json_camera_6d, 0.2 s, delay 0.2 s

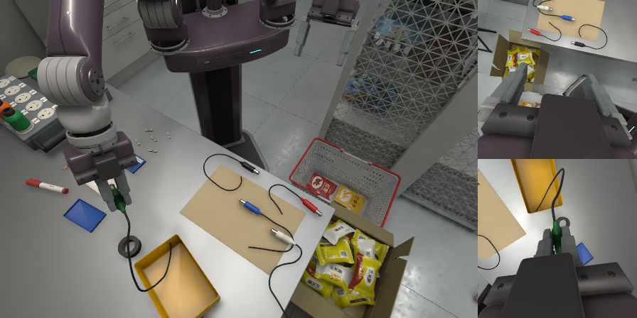R -227 76 489, 2 83 56, -80 35 -49, 17. L 191 -248 621, -23 90 37, -85 -37 37, 94. Camera 693, -1 -56 -83
{"right": {"position": [-0.227, 0.076, 0.489], "rotation": [0.605, 0.438, -0.665, -0.796, 0.353, -0.491], "gripper": 0.017}, "left": {"position": [0.191, -0.248, 0.621], "rotation": [-0.473, 0.229, -0.851, -0.850, -0.371, 0.373], "gripper": 0.094}}

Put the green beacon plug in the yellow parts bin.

{"right": {"position": [-0.202, 0.130, 0.541], "rotation": [0.575, 0.554, -0.602, -0.812, 0.294, -0.504], "gripper": 0.000}, "left": {"position": [0.192, -0.247, 0.621], "rotation": [-0.473, 0.228, -0.851, -0.850, -0.372, 0.373], "gripper": 0.094}}
